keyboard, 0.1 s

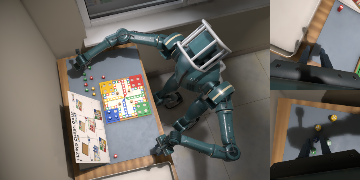R -408 1519 844, -21 93 30, 81 -1 59, 29. L 101 1465 241, -39 90 -17, -43 -1 90, 32. Base. Camera 1576, -2 92 40, 100 2 0

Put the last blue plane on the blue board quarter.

R> f4 k1
